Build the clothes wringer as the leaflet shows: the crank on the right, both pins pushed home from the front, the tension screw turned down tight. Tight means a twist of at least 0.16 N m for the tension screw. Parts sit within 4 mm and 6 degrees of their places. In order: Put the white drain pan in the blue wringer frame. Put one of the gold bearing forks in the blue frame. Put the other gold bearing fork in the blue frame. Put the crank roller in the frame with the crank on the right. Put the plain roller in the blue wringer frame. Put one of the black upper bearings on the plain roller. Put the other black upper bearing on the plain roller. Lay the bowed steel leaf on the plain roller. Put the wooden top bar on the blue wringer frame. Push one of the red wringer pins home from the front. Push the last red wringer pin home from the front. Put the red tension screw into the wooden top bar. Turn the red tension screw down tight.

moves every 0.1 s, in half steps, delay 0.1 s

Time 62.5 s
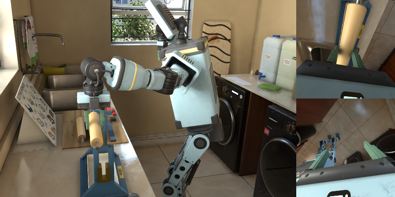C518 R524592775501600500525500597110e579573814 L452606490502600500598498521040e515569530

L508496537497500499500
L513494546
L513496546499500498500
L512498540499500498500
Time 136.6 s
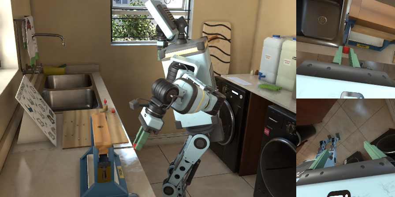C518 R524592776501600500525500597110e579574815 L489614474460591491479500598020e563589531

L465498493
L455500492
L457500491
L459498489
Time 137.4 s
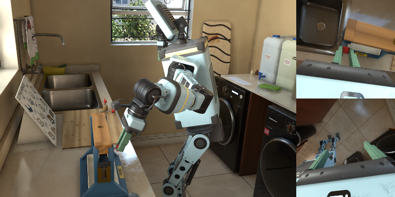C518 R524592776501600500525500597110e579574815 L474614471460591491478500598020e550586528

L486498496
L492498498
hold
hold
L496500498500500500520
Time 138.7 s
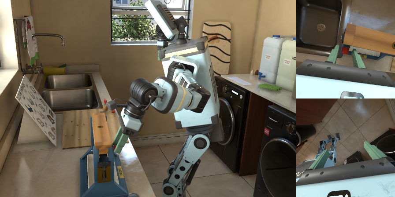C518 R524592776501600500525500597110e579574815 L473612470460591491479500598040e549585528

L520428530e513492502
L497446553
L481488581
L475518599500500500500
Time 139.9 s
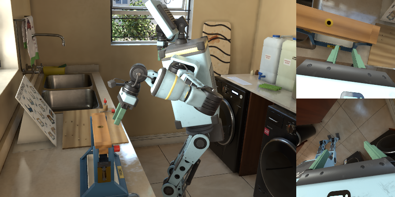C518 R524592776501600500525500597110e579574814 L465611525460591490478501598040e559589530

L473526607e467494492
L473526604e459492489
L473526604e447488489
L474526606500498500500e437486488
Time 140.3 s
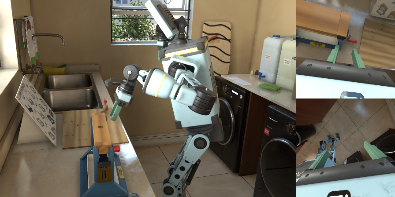C518 R524592776501600500525500597110e579574814 L459617548460591490478501598040e550587528

L474528606e427484490
L473526604e414484495
L475524603e404488499
L475524603
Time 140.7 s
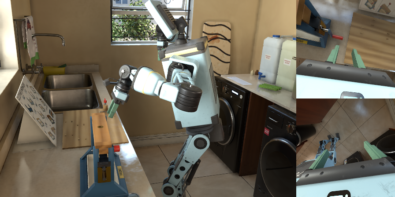C518 R524592776501600500525500597110e579574815 L453623571460591490477501597040e531584527

L474524606
L474528606502500499500
L473526607
L473526604
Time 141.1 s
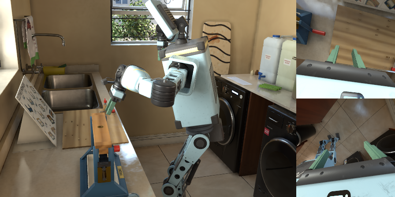C518 R524592776501600500525500597110e579574814 L448629594460591490477501597040e504580533

L473524604
L475524603
L474526606500498500500e394498584
L479526606500498500497
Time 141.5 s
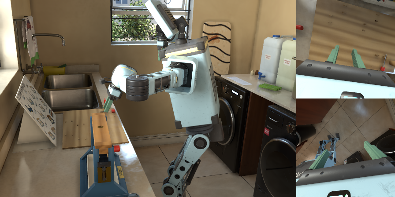C518 R524592776501600500525500597110e579574814 L442634617460591490476501597040e479580549

L483526605
L491528606
L500528607e437512602
L509528606e447512606
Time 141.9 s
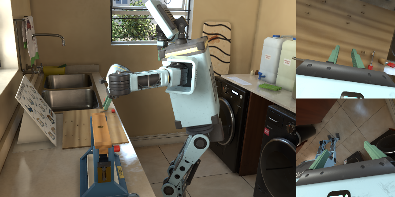C518 R524592776501600500525500597110e579574814 L440641640461591489476501597037e463583571

L518528605e457518607
L523528602e465524606
L527528600e476524605
L527526584e485522593
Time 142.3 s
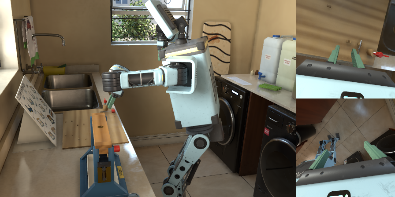C518 R524592776501600500525500597110e579574814 L444647663460591489476501597037e455588595

L520518565e492514570
L512514537500498500500
L505502516
hold
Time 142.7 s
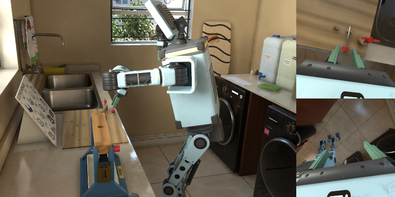C518 R524592776501600500525500597110e579574814 L448650675460591489475501597037e454590605

hold
hold
hold
hold
L499502498
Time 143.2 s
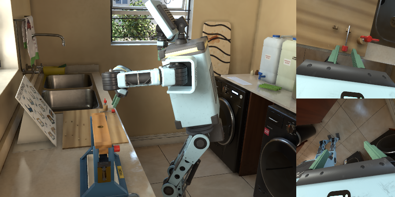C518 R524592776501600500525500597110e579574814 L448650675460591489475501597037e454590605

hold
hold
hold
L498516501501502502500
L498534501
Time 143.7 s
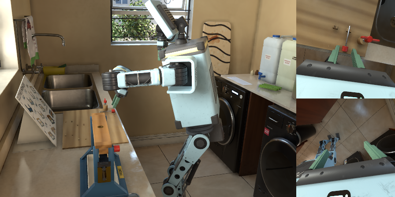C518 R524592776501600500525500597110e579574814 L447651675460591489475501597037e454591605

L499540498
L500534500
L500520500
L500508500
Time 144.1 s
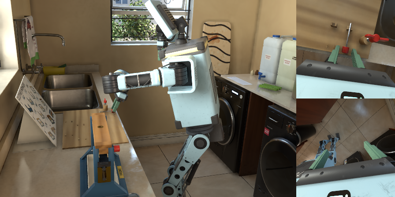C518 R524592776501600500525500597110e579574814 L447659675459591490476500597037e454595605

L500500500
L500500500500500500462
hold
hold
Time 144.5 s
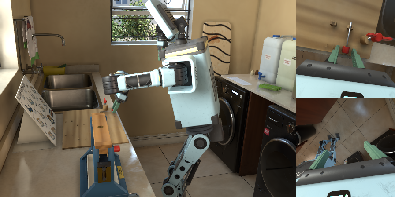C518 R524592776501600500525500597110e579574814 L447659675459591490476500597028e454595605

hold
hold
hold
L500482500
L500466500
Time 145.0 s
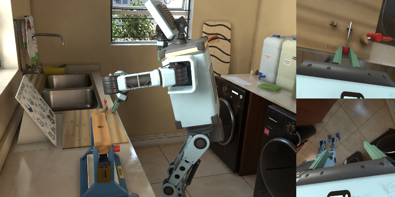C518 R524592776501600500525500597110e579574814 L447659675459591490476500597020e454594605

L500464500e497474499
L502472499
L500482500
hold
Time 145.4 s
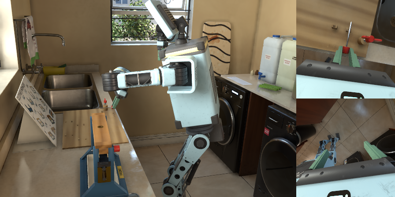C518 R524592776501600500525500597110e579574814 L447651675459591490476500597020e454590605

hold
hold
L503494473502500499500
L505486441501500497500
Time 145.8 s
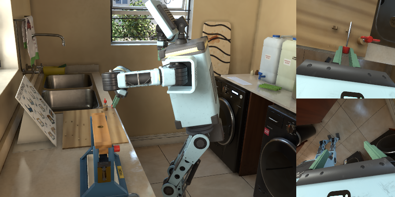C518 R524592776501600500525500597110e579574814 L447651673460591490476500597020e454590602

L507478414501500495500
L508474400501500495500e523478393
L508474395501500495500e532474386
L508474395501502495500e544478386
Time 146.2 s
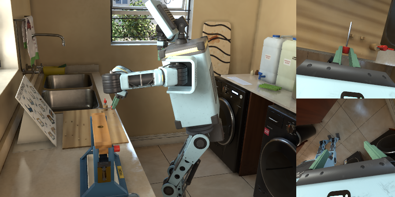C518 R524592776501600500525500597110e579574814 L449645652463593492476499597020e459586580

L508474395501502495500e555482386
L508472395501500495500e566482389
L508474395501500495500e578482393
L509474394501500495500
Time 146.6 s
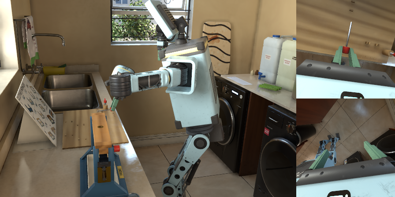C518 R524592776501600500525500597110e579574814 L450640629467594493477499597020e473582555

L509472397501500495500
L509474397501500495500
L508474395501500495500
L508472395501500495500
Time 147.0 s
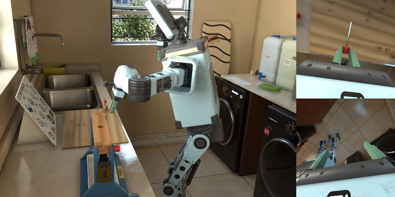C518 R524592776501600500525500597110e579574814 L452634606471595495477498597020e497581537

L510472396
L515474396501502497500
L522472396
L529472399498500501500e612518480
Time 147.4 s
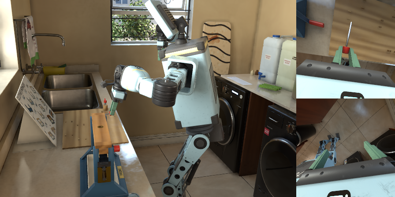C518 R524592776501600500525500597110e579574814 L456628584473596497478497598020e522581528

L538472403498500504500e613522491
L545472408496500505500e617518498
L554472410495500508500e617522510
L557468415494502510500
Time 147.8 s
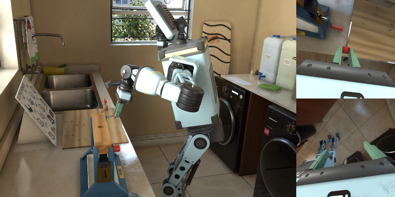C518 R524592776501600500525500597110e579574815 L465621563469595495478498598020e548586527

L559472416494502510500
L556476422494500510500e601526533
L545480438496500509500e574526531
L531486458499500505500e546518522
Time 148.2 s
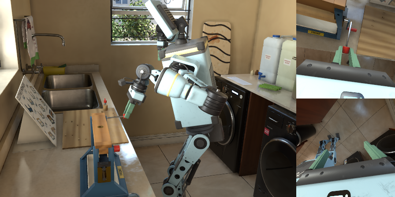C518 R524592776501600500525500597110e579574814 L477616547461592492480500598020e569592534

L516492479
hold
hold
L500500500498500501500
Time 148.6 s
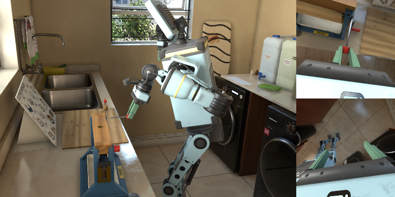C518 R524592776501600500525500597110e579574814 L479614544460591492479499598020e572593535

hold
hold
L497498488500498500500
L497496479
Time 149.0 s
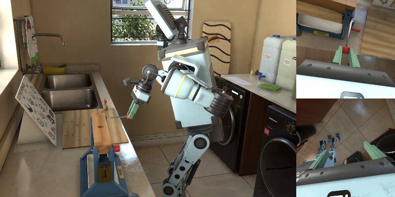C518 R524592776501600500525500597110e579574814 L479614543460591491479500598020e573593535

L494496482
L490498492
L486500496
L486500496
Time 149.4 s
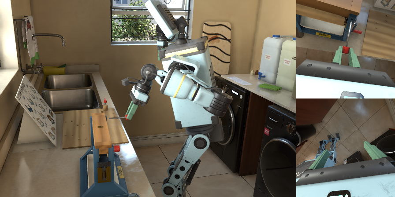C518 R524592776501600500525500597110e579574814 L477614541460591491479500598020e571592535

L487500498
L490500499
L495500499
L497498499
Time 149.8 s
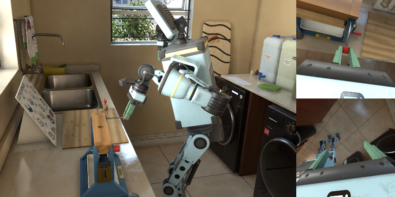C518 R524592776501600500525500597110e579574814 L475614540460591491479500598020e569591534

hold
L500500500
L497500499
L484500496
L467500492e467498487
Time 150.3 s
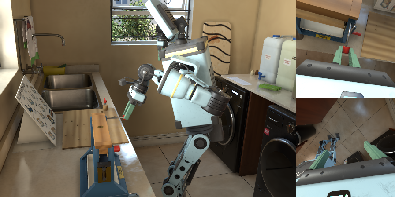C518 R524592776501600500525500597110e579574814 L474614540460591491479500598020e568590533

L457500491
L457500491
L458500492
L461500493
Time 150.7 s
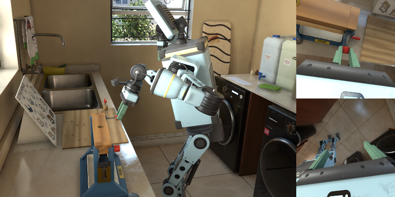C518 R524592776501600500525500597110e579574814 L465614538460591491479500598020e559589530

L468500493
L475498494
L481498495
L486500496
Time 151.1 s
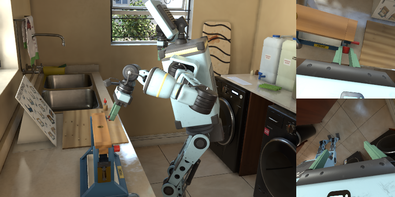C518 R524592776501600500525500597110e579574814 L459614536460591491479500598020e554587528

L492500498
hold
hold
hold
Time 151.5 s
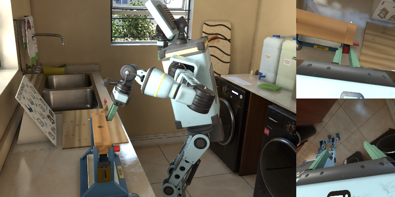C518 R524592776501600500525500597110e579574814 L458614536460591491479500598020e553587528

L497500499501498502520
hold
hold
hold
